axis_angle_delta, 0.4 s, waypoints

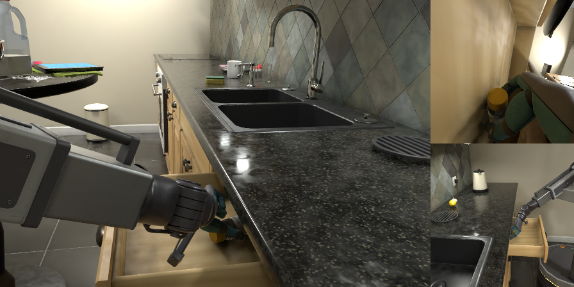R 146 690 770, 37 72 -58, -90 44 -2, 68, tips 15 4 122, 23 87 123, 6 86 123, -8 30 72, -18 31 65. Camera 500 100 1165, -53 80 -30, 83 56 2

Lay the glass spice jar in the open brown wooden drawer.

position: -0.2 -0.4 0.3; gripper: 6.6; thumb: 0.0 0.4 0.0; index: 0.0 0.1 0.0; middle: 0.0 0.2 0.0; ring: -0.1 0.2 0.6; little: 0.0 0.1 0.6
